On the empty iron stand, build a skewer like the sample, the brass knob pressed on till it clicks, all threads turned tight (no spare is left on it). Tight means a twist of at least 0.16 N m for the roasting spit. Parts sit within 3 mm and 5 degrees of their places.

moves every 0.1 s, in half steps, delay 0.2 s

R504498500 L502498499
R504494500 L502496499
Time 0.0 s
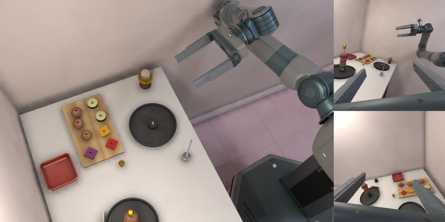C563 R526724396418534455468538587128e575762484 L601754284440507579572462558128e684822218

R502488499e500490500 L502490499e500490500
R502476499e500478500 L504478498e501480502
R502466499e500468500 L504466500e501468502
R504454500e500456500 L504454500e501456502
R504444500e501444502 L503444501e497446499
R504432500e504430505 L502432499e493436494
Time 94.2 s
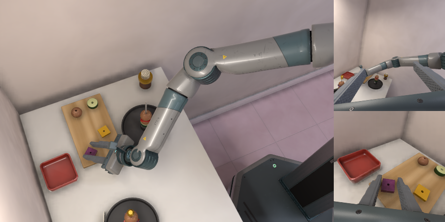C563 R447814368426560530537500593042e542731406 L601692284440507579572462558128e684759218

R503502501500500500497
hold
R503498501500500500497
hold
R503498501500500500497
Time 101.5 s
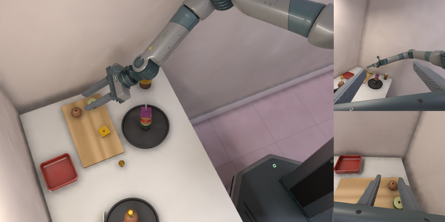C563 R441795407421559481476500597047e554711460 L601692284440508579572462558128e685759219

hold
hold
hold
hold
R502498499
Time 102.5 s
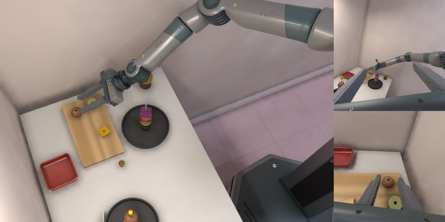C563 R435806409422559480476500597047e551718452 L601692284440508579572462558128e685759219

R480548493501500502500
R493538499
R500522500
R503510501500500500497
hold
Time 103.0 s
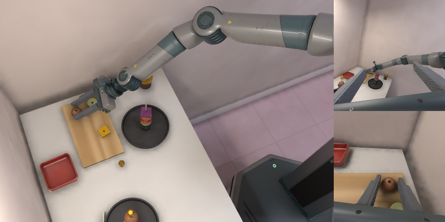C563 R430815408421559480476500597047e550727442 L601692284440508579572462558128e685759219

R504502498500500500497
hold
R504498498500500500497
hold
hold
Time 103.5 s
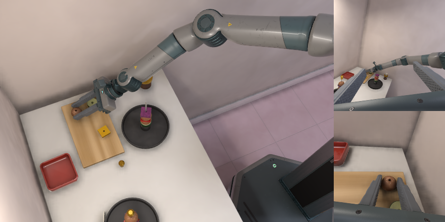C563 R430816407421558480476500597040e550728442 L601692284440507579572462558128e685759219

R502498499500500500497
hold
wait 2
R504472498
R506446499
R517408499501504502500
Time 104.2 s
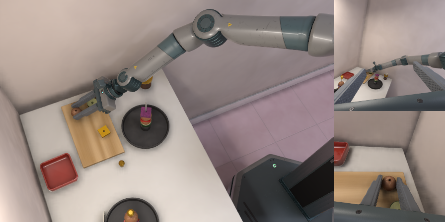C563 R430816407422559480476500597039e549727442 L601692284440507579572462558128e685759219

R535386496500506500500
R564380492500512500500
R590386487500516500500
R608398484500518500500
R614402481500520500500
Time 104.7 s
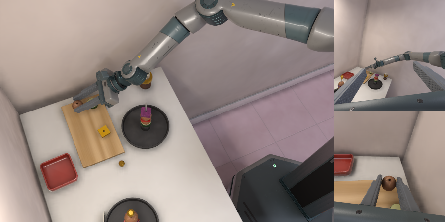C563 R437796406420558485481500598039e551711456 L601692284440507579572462558128e685759219

R616404481500522500500
R618404480500522500500
R618404480500522500500
R620408481500522500500
R627420480500520500500
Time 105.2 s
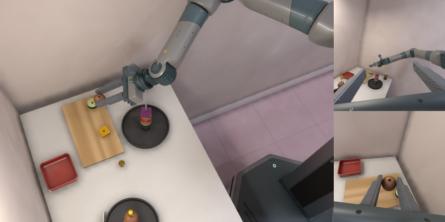C563 R460777403419558497496500600039e558701469 L601692284440507579572462558128e685759219

R632434478500516500500
R629458477500512500500e503488507
R623478478e500498500
R602494480
R581500485
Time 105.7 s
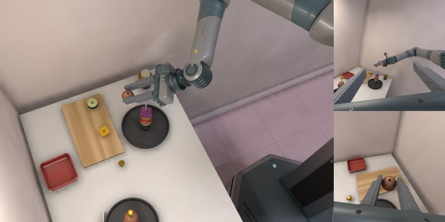C563 R485765398419558505507500600039e561698472 L601692284440507579572462558128e684759218

R551502491
R526500495
hold
hold
hold
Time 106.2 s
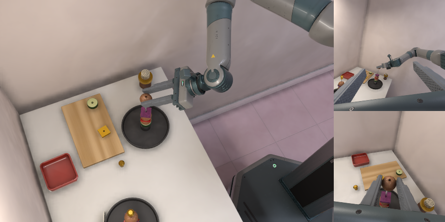C563 R496765396419558506507500600039e561699472 L601692284440507579572462558128e684759218

hold
R504508498
R504516498
R504526498
R502532499
R502544499
R504556498
